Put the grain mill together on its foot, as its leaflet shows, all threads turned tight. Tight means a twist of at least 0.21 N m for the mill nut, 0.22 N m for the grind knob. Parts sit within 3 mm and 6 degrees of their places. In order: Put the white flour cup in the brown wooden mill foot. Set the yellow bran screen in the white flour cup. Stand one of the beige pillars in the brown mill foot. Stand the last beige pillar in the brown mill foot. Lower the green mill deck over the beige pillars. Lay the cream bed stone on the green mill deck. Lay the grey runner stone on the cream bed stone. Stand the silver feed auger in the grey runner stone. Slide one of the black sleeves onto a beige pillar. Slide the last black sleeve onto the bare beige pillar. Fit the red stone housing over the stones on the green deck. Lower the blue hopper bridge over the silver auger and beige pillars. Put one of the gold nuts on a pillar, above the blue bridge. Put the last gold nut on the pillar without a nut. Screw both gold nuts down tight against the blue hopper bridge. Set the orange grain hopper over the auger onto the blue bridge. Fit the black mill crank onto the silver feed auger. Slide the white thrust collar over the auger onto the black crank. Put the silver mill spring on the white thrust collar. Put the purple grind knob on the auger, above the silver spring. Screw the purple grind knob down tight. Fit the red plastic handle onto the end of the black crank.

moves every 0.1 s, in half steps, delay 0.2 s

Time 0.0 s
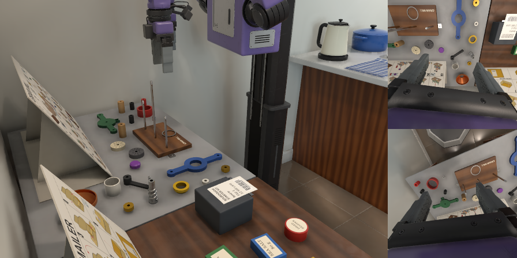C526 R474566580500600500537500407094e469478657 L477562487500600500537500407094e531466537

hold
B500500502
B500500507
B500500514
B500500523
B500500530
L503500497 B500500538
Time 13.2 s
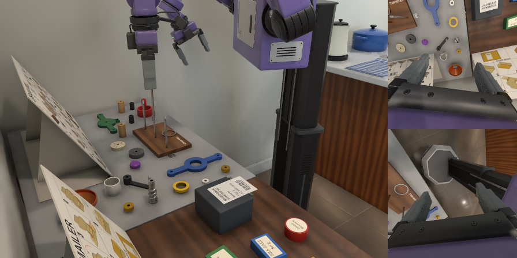C526 R500577578538592512584460536094e495500649 L472562453500600500516500401094e535466491

R384492596547484563500e501514513
R395482580540488557500e502510510
R410478565533490551500e502510510
R426476550527492543500e501508506
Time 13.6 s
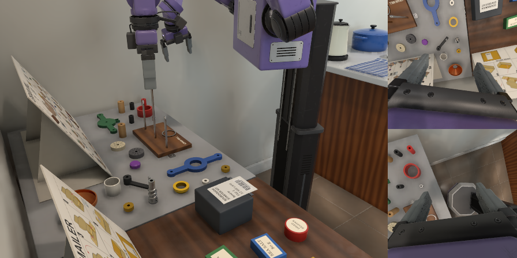C526 R480579597503591542591480537094e496503652 L472562453500600500516500401094e536466491

R443476535521494534500e500506504
R458480525516496526500
R476486515509496516500
R488494507504498509500
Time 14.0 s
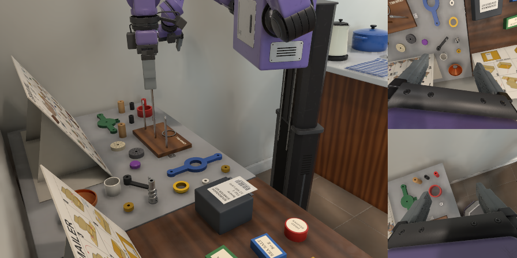C526 R468575605481582554592496538094e496505653 L472562453500600500516500401094e535466491

hold
hold
hold
hold
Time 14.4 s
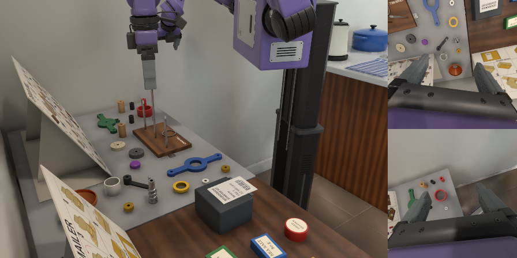C526 R466574607476579556592500540094e496505654 L472562453500600500516500401094e535466491

L500506504501506497500
L503518516503520492500
L504536535507540486500e483510475
L508552553513564479500e474516461
L509564570519588474500e465524445
L510572583525610472500e458536433
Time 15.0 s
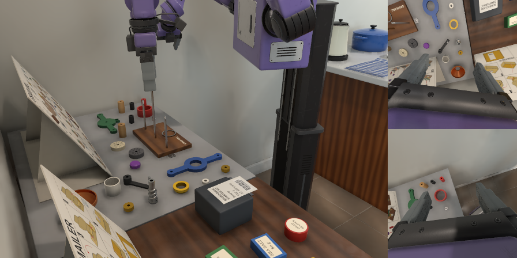C526 R466574607475579556592500540094e496505654 L472564456504600501507501400094e534467489

L509572592532628473500e453546422
L506566595539642479500e454556413
L498554592546650485500e455566406
L486542584550654496500e460576402
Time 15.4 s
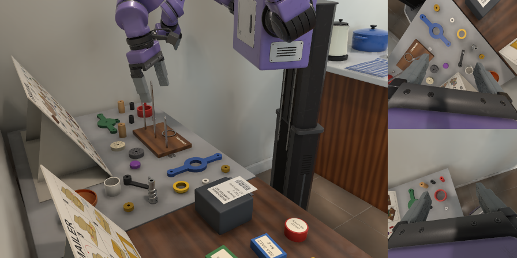C526 R466574606476579556592500540094e496505654 L474575468522597506453516413094e528472479

L470526567553654506500e467586399
L454512544552648515500e480592398
L437498516548640525500e489596400
L426486486540626533500e502596403
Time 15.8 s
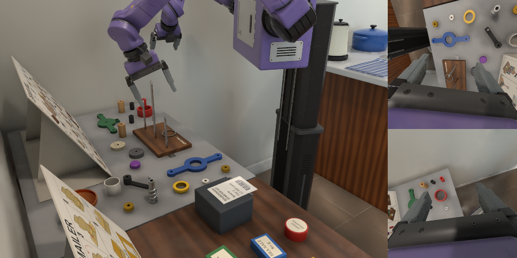C526 R466574607475579556592500540094e496505654 L473583483535594507407535487094e521484464

L420478456531612537500e513592409
L421474427521596539500e523588416
L428472403512582538500e529578426
L437472385504566535500e535570435
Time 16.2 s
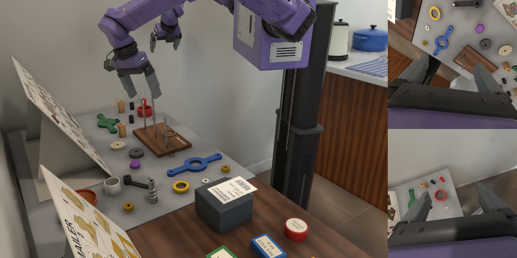C526 R466574607476579556592500540094e496505654 L462582483526596507424515563094e520499448

L452474379497552529500e537560445
L466478386493540525500e535552454
L480482402491528519500e529538466
L488488427492520512500e523526477
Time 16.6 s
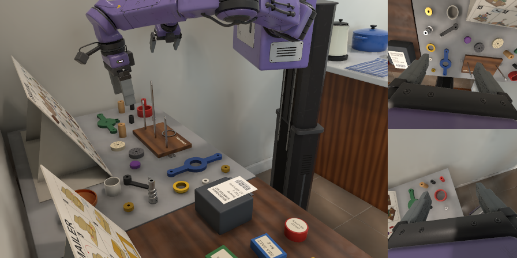C526 R466574606476579556592500540094e496505654 L450578466509599505456499590094e525512436

L494492455494510507500
hold
hold
hold
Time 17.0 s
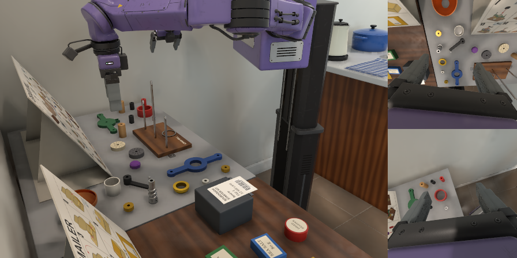C526 R466574606476579556592500540094e496505654 L447575452500600501469500595094e529517432

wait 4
L501498502
hold
hold
L500500500
hold
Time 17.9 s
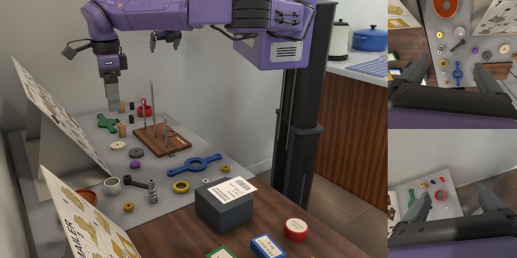C526 R466574606476579556592500540094e496505654 L447575452500600500469500595094e529517432

hold
R500504500 L500504500
R500512500e499514498 L501514502e500514500
R500526500e499528498 L501526502e500528500
R500540500e500542500 L500540500e500544500
R500552500e499550498 L500552500e500552500
R500564500e497558497 L499564498e500558500
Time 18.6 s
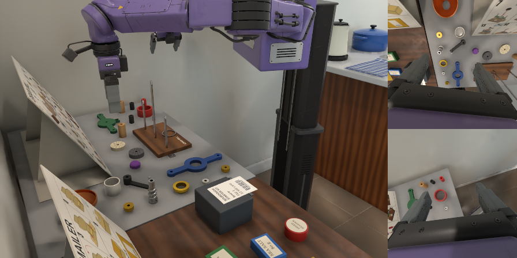C526 R466575606476579556592500540094e496506654 L447577452500600500469500595094e529519432

R500566500e497560497 L500566500e500558500
R500562500e497560499 L500562500e500558500
R500556500e500556500 L500556500e500554500
R500554500e500556500 L501554502e500556500
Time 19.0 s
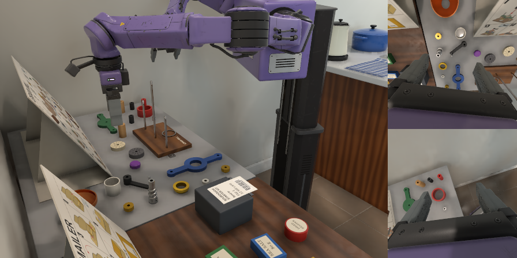C526 R466585606476579556592500539094e496515653 L447587452500600500469500595094e529528432

R500554500e500556500 L500554500e500556500
R500556500e500556500 L500556500e500556500
R500556500e500556500 L500556500e500556500
R500556500e500556500 L500556500e500556500
